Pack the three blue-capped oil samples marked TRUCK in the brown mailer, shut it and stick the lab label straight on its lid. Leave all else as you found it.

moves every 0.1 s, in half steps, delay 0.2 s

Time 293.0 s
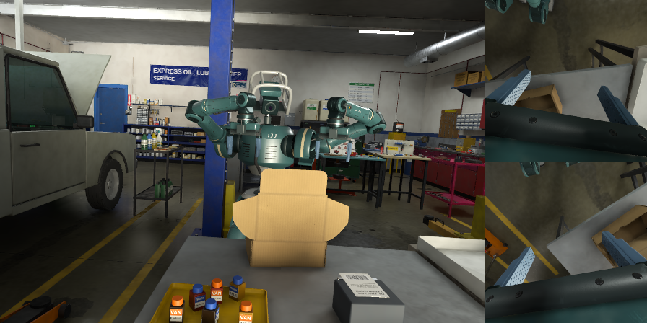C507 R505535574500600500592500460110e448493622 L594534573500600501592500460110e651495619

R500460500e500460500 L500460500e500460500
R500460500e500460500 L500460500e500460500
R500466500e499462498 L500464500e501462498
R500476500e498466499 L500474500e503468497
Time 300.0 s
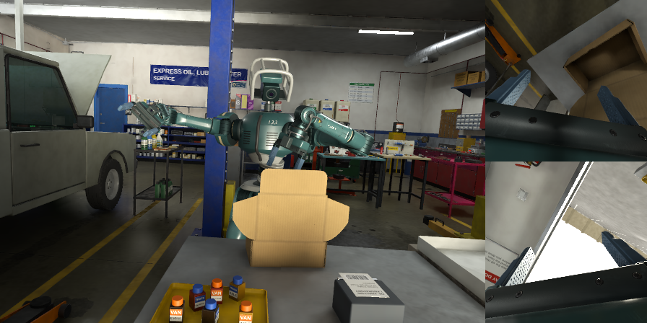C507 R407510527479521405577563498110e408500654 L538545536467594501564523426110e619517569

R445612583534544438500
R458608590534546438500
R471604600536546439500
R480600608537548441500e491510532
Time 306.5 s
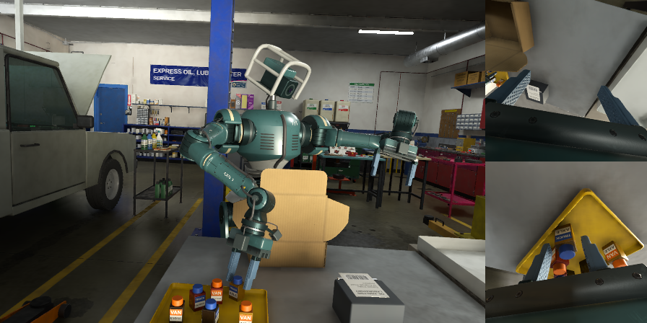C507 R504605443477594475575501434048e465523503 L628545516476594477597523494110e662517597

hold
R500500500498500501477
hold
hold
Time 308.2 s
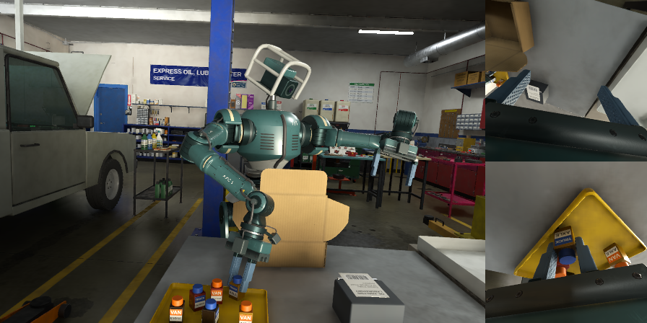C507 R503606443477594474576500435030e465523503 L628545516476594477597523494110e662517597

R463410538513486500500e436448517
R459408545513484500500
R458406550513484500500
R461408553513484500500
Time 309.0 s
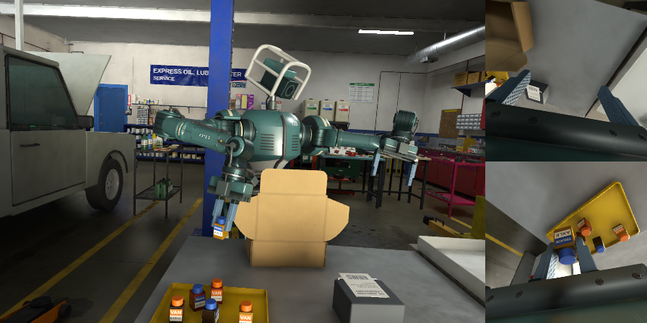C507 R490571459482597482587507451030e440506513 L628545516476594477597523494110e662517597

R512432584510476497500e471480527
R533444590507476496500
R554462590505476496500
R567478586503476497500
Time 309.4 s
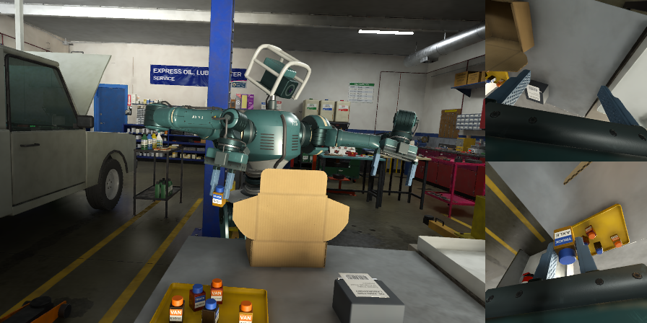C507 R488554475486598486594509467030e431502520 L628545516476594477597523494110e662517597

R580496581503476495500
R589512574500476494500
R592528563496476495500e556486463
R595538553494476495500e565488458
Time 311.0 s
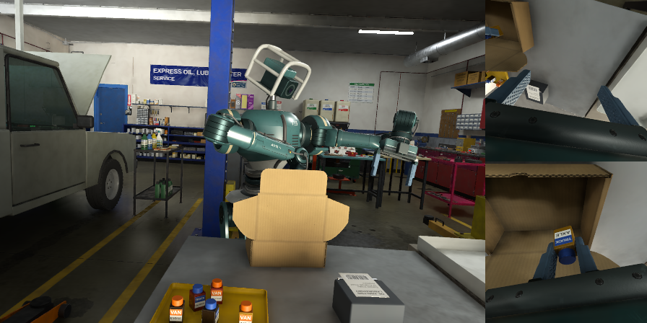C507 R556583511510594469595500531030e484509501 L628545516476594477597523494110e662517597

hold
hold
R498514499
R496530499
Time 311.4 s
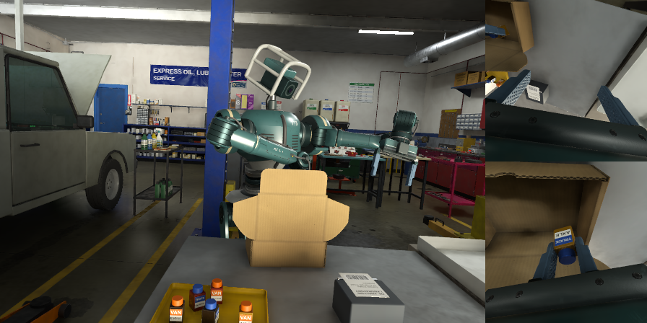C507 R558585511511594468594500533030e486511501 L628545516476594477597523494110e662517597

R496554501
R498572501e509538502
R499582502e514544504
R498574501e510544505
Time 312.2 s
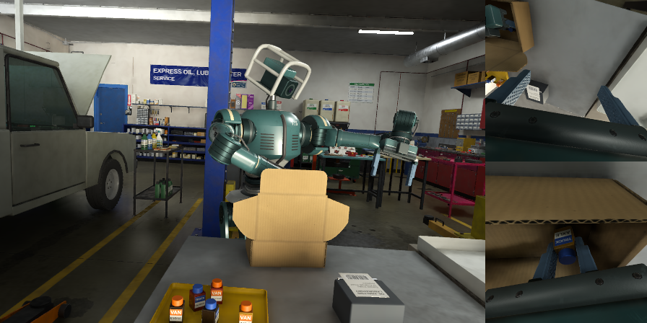C507 R557606512511594468595500533030e489523502 L628545516476594477597523494110e662517597

hold
R500500500
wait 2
R500486500
R498468501500502500500
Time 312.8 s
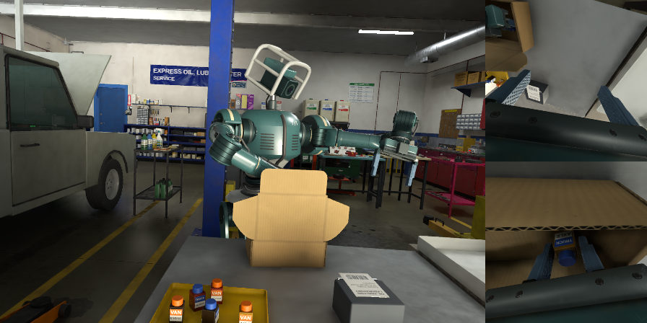C507 R557608512511594468595500533041e489524502 L628545516476594477597523494110e662517597

R490442501504508499500
R480422502508514498507
R463412501510522497500e448448494
R444412500510526499500e435446498 Le500502500
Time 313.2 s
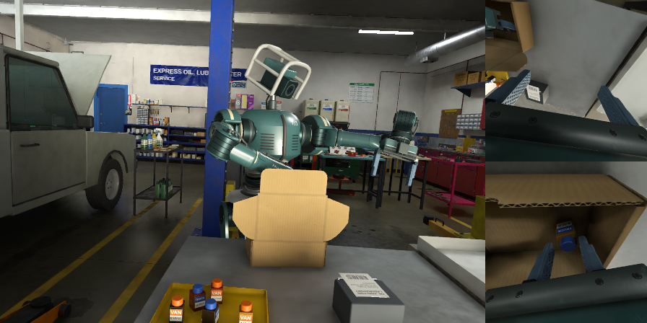C507 R556599512510595469596499529041e487520501 L628545516476594477597523494110e662517597

R430418498510526499500e420452505
R424426497510526499500e414456511
R420430497510526499500
R415432494508528500500
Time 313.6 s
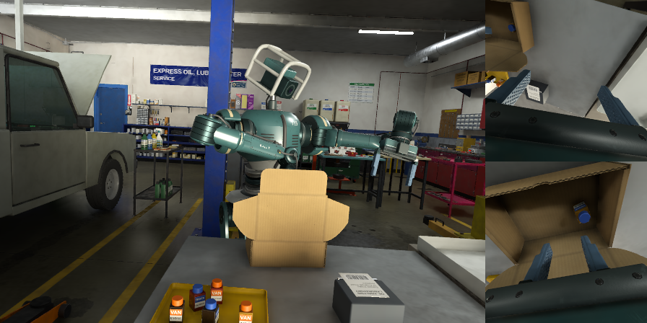C507 R543581511507596474599496511048e473510501 L628545516476594477597523494110e662517597

R413436488508528500500
R412438484509526502500
R412442476507526502500
R412446470507528502500
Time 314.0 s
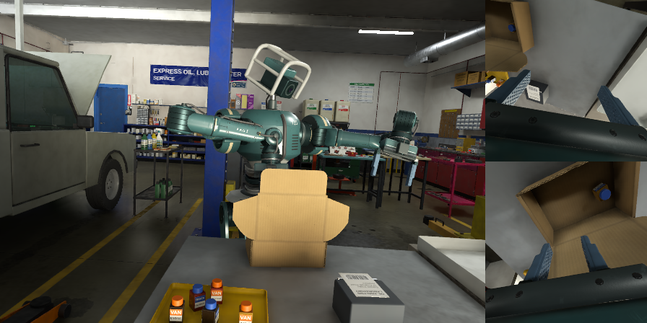C507 R525566510503598480599495491048e453503507 L628545516476594477597523494110e662517597

R414456455507528502500
R418466441504528501500
R426482426502528501500e458504535
R436498417503528503500e480502518
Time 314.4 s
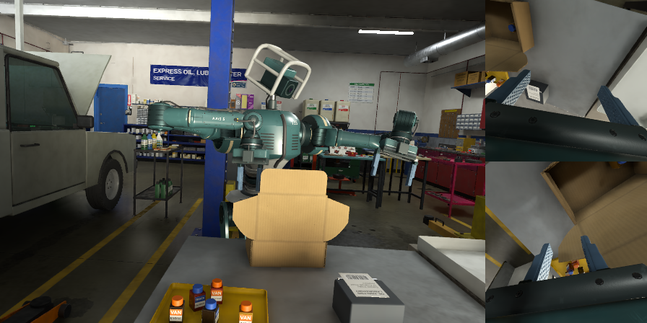C507 R507555502498599484596497471048e435502517 L628545516476594477597523494110e662517597

R448516409503526503500
R460528406501524502500
R468540405499524502500
R472548406499524502500
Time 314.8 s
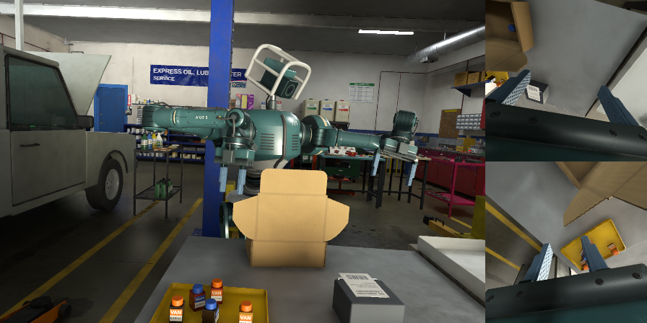C507 R494556484495599488588499452048e429503522 L628545516476594477597523494110e662517597

R479554408499524502500
R482558410499524502500
R485562413497522503500e546514466
R487564412496522501500e551514466
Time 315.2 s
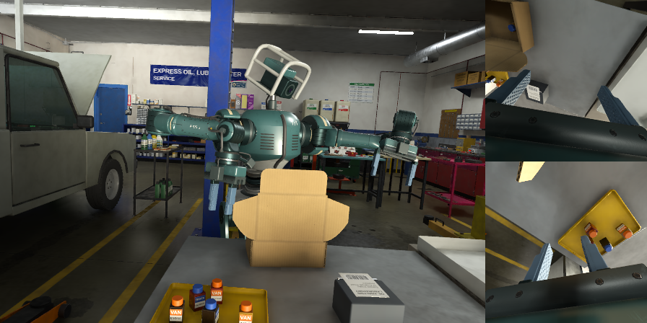C507 R489566464491599489578500437048e434506517 L628545516476594477597523494110e662517597

R487566414496522501500
R488568416497522503500
R491566421497520503500
R494562429496518501500
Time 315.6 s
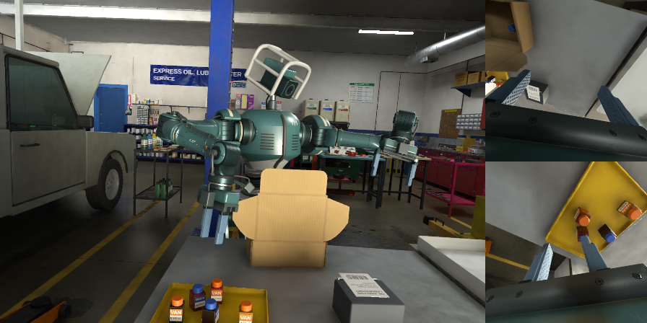C507 R485580445488599490566501425048e445509510 L628545516476594477597523494110e662517597

R496550451498514501500
R498534473498508501500
R501518489
hold
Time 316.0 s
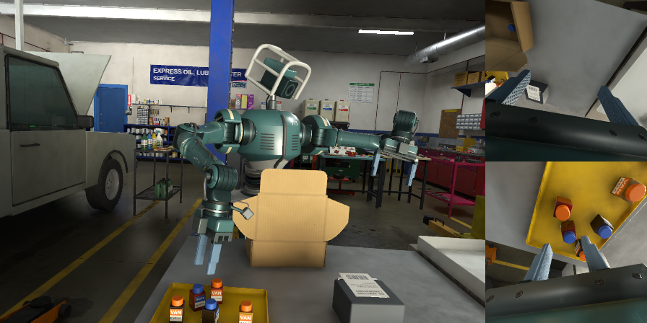C507 R483591433486599491556501417048e459517504 L628545516476594477597523494110e662517597

hold
hold
R499510496500502500500
R494522495
R492536494500504500500
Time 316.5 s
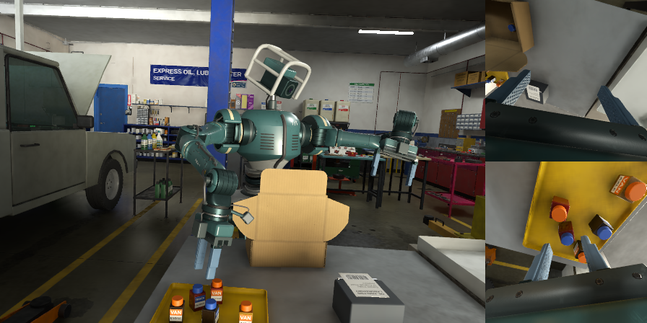C507 R483592432486598490556500417048e461519504 L628545516476594477597523494110e662517597

R489544491500506500500
R489546493
R493542496
R495534497
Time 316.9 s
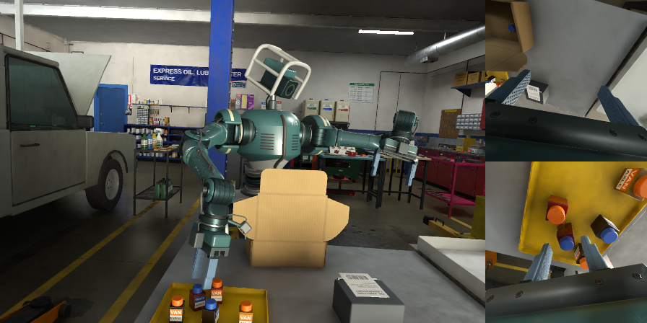C507 R482599430486599491553500415048e465523503 L628545516476594477597523494110e662517597

R495524497
R498514499
hold
hold
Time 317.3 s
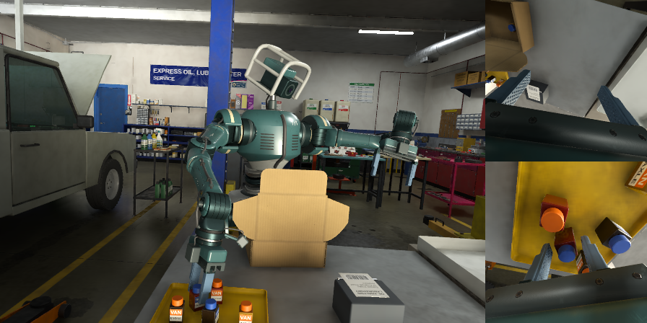C507 R480607430485599491553500415048e469528503 L628545516476594477597523494110e662517597

R500500500498500501479
hold
R500500500500500500500
hold
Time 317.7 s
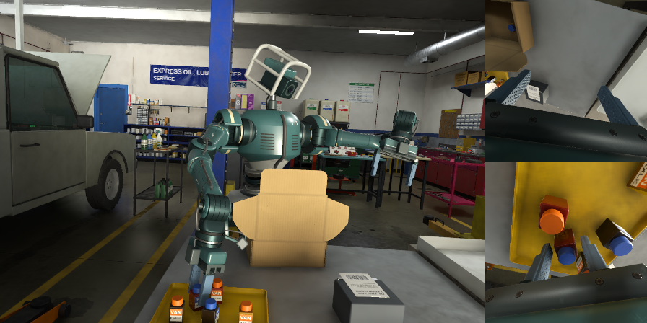C507 R480607430485598491553500415043e469529503 L628545516476594477597523494110e662517597

R500500500
hold
hold
hold
R500484500
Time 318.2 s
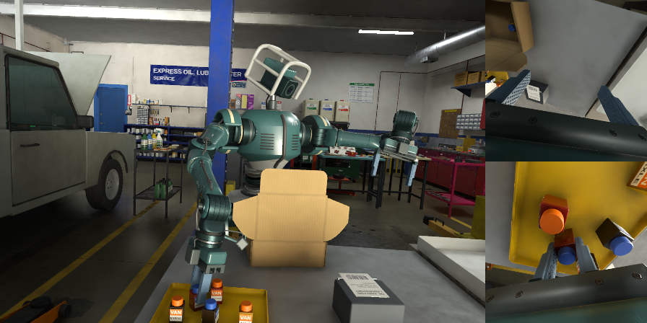C507 R480607430485598491553500415029e469529503 L628545516476594477597523494110e662517597

R501466504
R502440514498498501500e447450503
R505422530498494501500e431436506
R507410546498492501500
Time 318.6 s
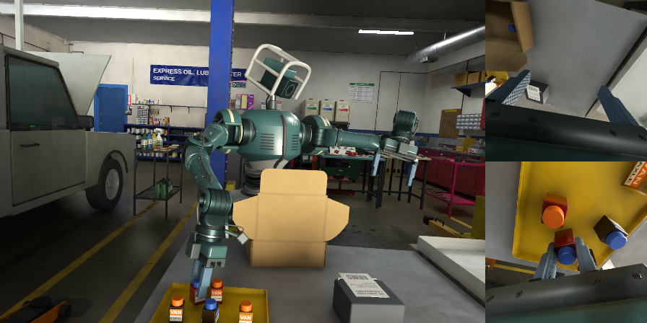C507 R481603430485598490553500415029e467527503 L628545516476594477597523494110e662517597

R511408553499492502500
R513410559499492502500
R514412563499492502500
R516416568498490501500
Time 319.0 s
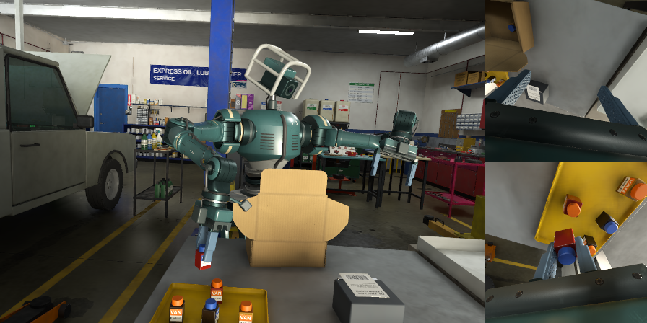C507 R482584440484598487558499419029e451513507 L628545516476594477597523494110e662517597

R519418572498490501500e455464530
R520424575499488502500
R524430581501488502500
R527436586501488502500
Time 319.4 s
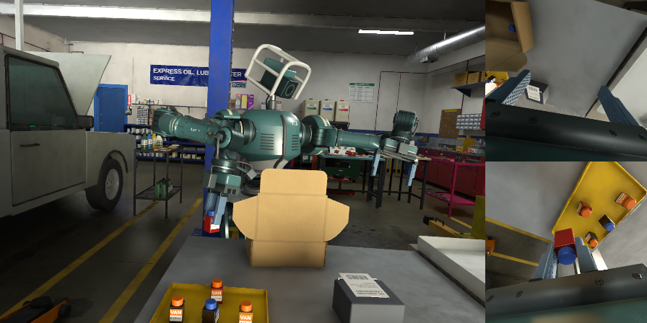C507 R485566455484597484564497423029e440506513 L628545516476594477597523494110e662517597

R532442588501488502500
R537452591501486502500
R542462592501484502500
R549474594501482502500e506482498
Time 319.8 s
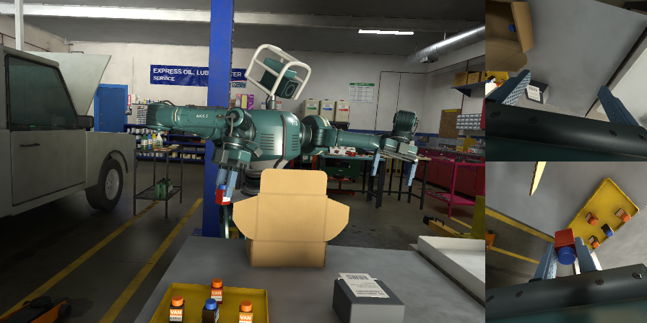C507 R491553473484597482571498429029e434501518 L628545516476594477597523494110e662517597

R555486594502482501500e518478490
R564504590504480501500e532480480
R572522581504478501500
R578540567504476499500
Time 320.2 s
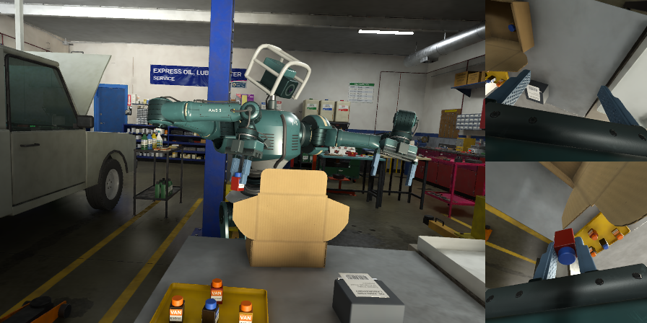C507 R501548493486597480579499439029e434498518 L628545516476594477597523494110e662517597

R580556551504476499500
R580566539506476498500
R579574529506476498500
R577578519506478498500e578528467
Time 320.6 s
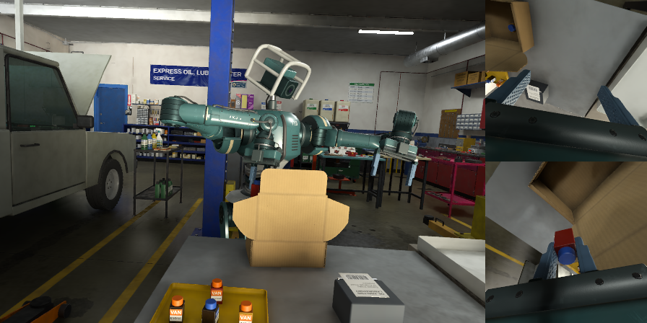C507 R517558506489597480589500454029e447497510 L628545516476594477597523494110e662517597

R574580511503478497500e576530473
R571578506503478497500
R562574505503482497500
R544556502501486498500
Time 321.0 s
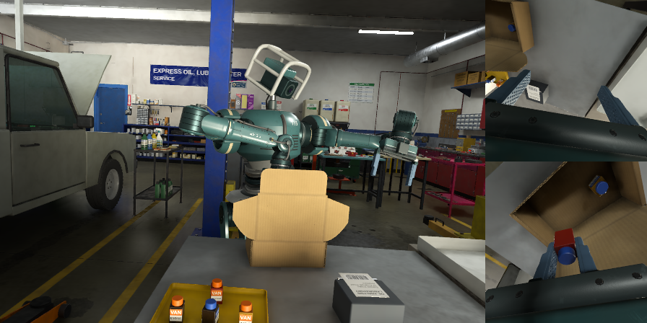C507 R532572510493598482594501467029e464503503 L628545516477594477597523494110e662517597

R525536501
R511516501499496498500
hold
hold
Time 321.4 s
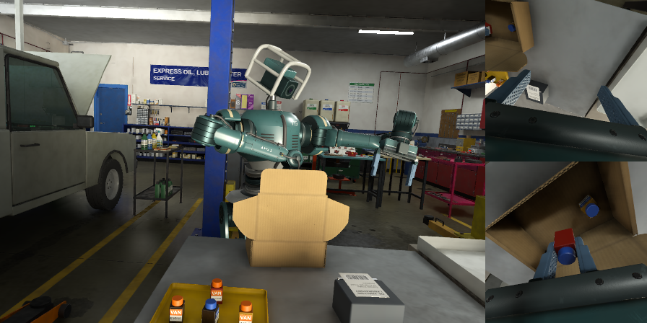C507 R542585511496598483597500477029e474510501 L628545516476594477597523494110e662517597

hold
R499512498
R499530498
R498556501
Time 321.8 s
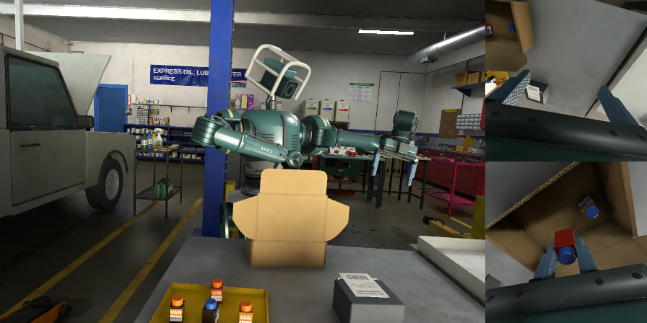C507 R542586511496598483598500478029e474511501 L628545516476594477597523494110e662517597

R496574501e513534500
R498580501
R500572500
R500552500
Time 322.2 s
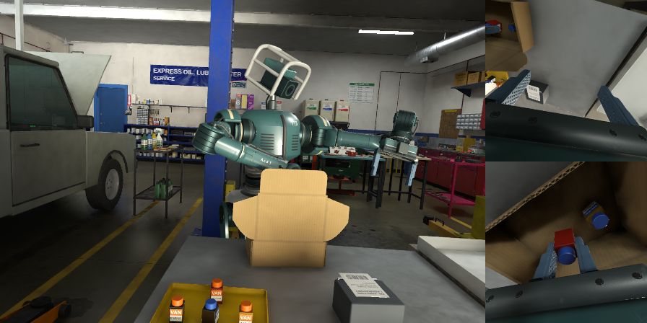C507 R541598511496598483598500478029e476516501 L628545516476594477597523494110e662517597

R500528500500500500512
R498510501
hold
hold
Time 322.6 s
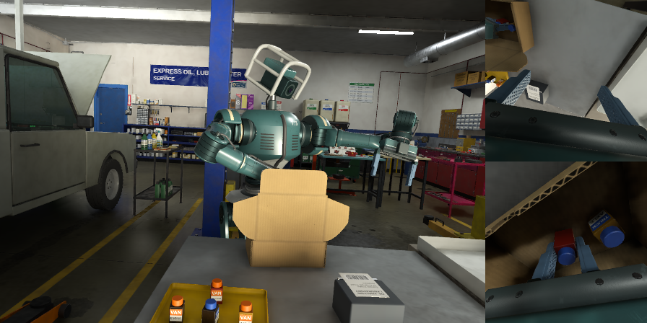C507 R542608511496598483598500478036e478523501 L628545516476594477597523494110e662517597

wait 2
R502484499
R499466498
R493438498
R485414498500498500507e470446498
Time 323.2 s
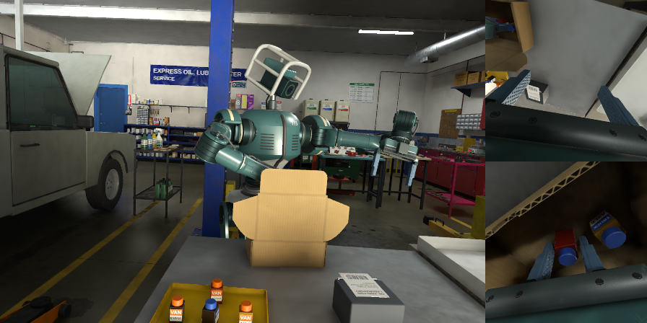C507 R542607511496598483598500478041e477522501 L628545516476594477597523494110e662517597

R470402496498496499500e452438502
R455404495497496497500e434440511
R439410491498496499500
R430416487498494499500
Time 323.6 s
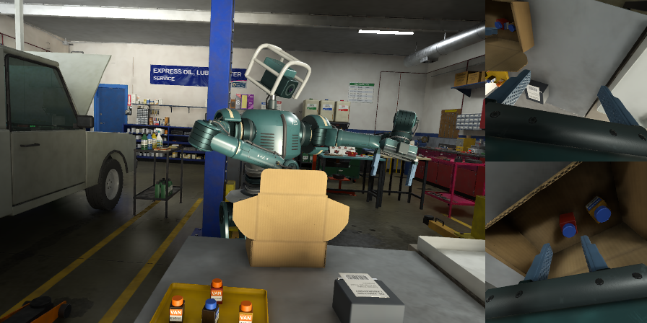C507 R539593510497598482598499479048e471512501 L628545516476594477597523494110e662517597

R424422483498494499500
R419426480498496499500
R417430472496496499500
R416436464496494499500
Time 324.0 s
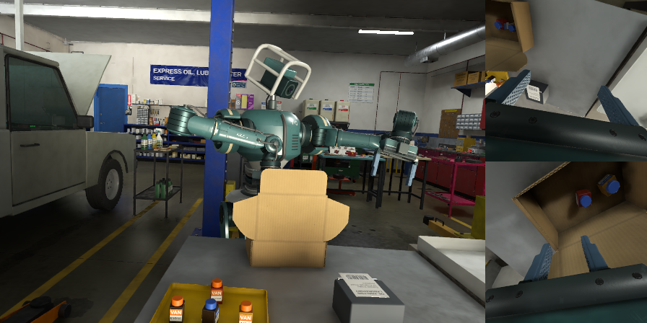C507 R524572508500598480599496483048e451503507 L628545516476594477597523494110e662517597

R420446449496496499500
R424456435494496500500
R432476420492498502500
R443496406492500502500e478506523
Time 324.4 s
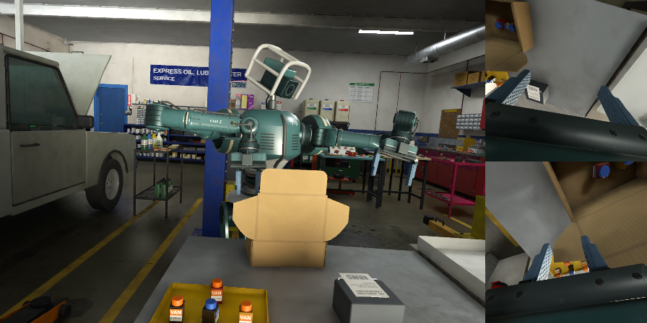C507 R506558500503597476599494487048e430502521 L628545516476594477597523494110e662517597

R459516397492500502500
R471530396491502505500
R480544397491502505500
R487552400489502505500
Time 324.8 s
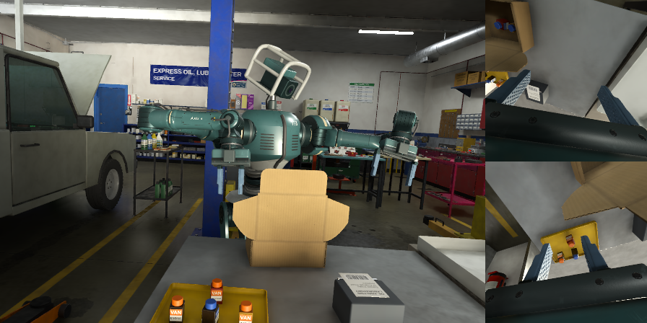C507 R494556481502596472599494488048e424504526 L628545516476594477597523494110e662518597

R492556402489504505500
R496560403491504505500e541508463
R499562404490504503500e547512461
R501562406488504503500e555516459
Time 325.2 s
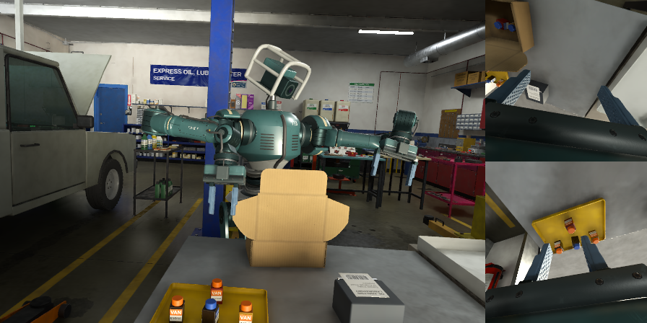C507 R491566459498594466599497486048e430506520 L628545516476594477597523494110e662517597

R504564407488504503500e559524460
R504566409489502505500e567526459
R506566413491502505500e570534463 Le500498500
R506560421490504503500
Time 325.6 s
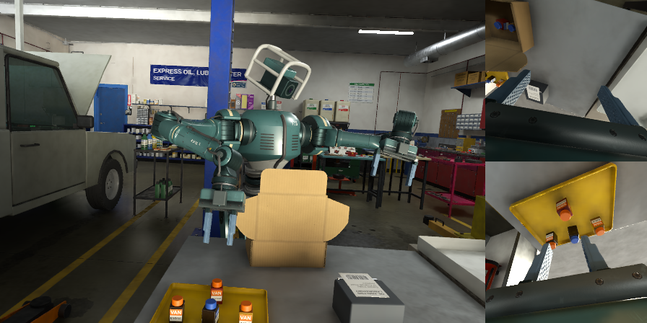C507 R490579439495591460599499483048e441509512 L628545516477594477597523494110e662517597

R504546443
R504532465496502501500
R504516484
hold
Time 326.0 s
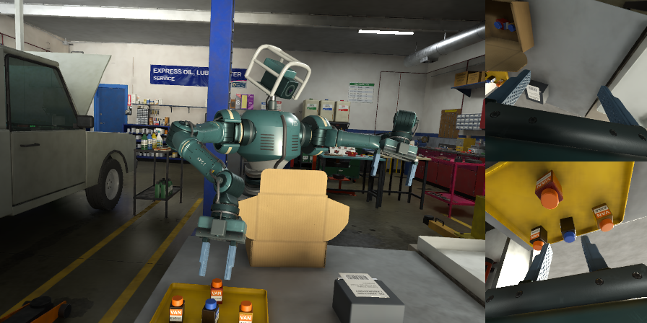C507 R490592422491589455598500481048e455517505 L628545516476594477597523494110e662517597

hold
R502502501
hold
hold
